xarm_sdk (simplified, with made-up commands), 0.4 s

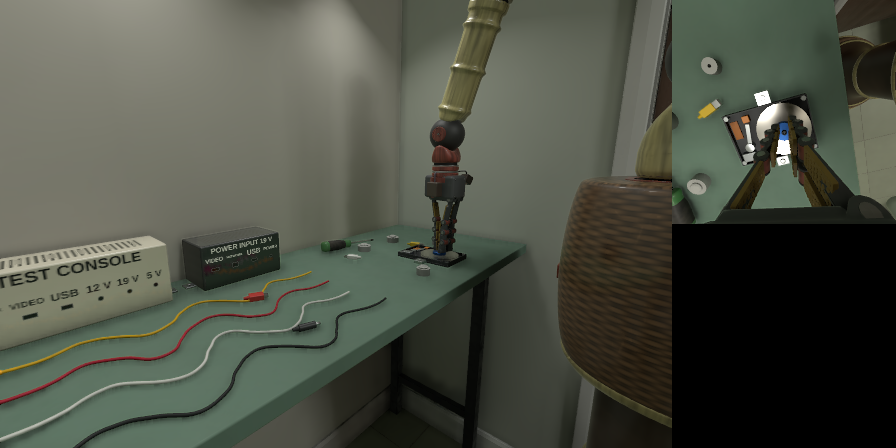R 469 4 861, 0 0 -100, -98 21 0, 14. Camera 52 771 1083, 72 -67 -19, -68 -73 -2
arm.set_servo_cartesian([468.8, 3.7, 860.6, -179.9, 0.1, -102.0])
arm.set_gripper_position(87)

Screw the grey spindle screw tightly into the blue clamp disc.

arm.set_servo_cartesian([473.6, 4.7, 860.1, -179.4, -0.3, -50.2])
